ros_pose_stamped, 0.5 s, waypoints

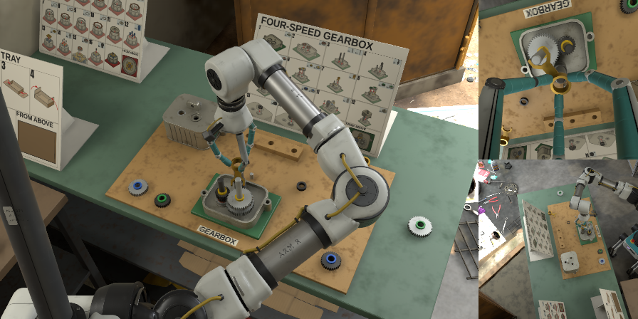R 550 -281 149, 0 0 -100, 93 37 0, 26, tips 0 -16 198, 19 11 199, -18 11 199. Base. Camera -278 -378 1157, 64 7 -77, 3 -100 -7
pose: {position: {x: 0.5502, y: -0.2813, z: 0.1489}, orientation: {x: -0.559, y: -0.829, z: 0.001, w: 0.000}}
gripper: {position: 0.0262}
thumb: {thumb_x: 0.0000, thumb_y: -0.0156, thumb_z: 0.1983}
index: {index_x: 0.0187, index_y: 0.0112, index_z: 0.1992}
middle: {middle_x: -0.0177, middle_y: 0.0115, middle_z: 0.1986}
base: {forward: 0.0000, left: 0.0000, turn_left: 0.000}

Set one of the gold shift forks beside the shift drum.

pose: {position: {x: 0.5500, y: -0.2813, z: 0.1127}, orientation: {x: -0.559, y: -0.829, z: 0.000, w: 0.001}}
gripper: {position: 0.0113}
thumb: {thumb_x: 0.0000, thumb_y: -0.0016, thumb_z: 0.1943}
index: {index_x: -0.0074, index_y: -0.0018, index_z: 0.1883}
middle: {middle_x: 0.0068, middle_y: -0.0003, middle_z: 0.1892}
base: {forward: 0.0001, left: 0.0000, turn_left: 0.000}
